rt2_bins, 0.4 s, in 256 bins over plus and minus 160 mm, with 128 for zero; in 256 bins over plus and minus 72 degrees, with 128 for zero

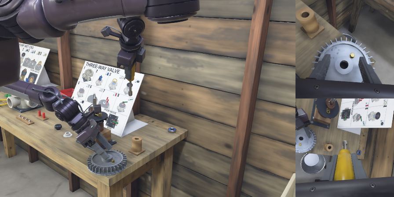R 462 -238 1144, 47 29 -84, 86 8 51, 26. L 391 -181 856, 29 -59 -75, -89 -45 0, 58. Base. Camera -319 -720 1373, 83 44 -33, 48 -88 3

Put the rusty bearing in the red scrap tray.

0 128 128 128 128 128 128 255 133 135 200 128 128 127 121 128 128 128
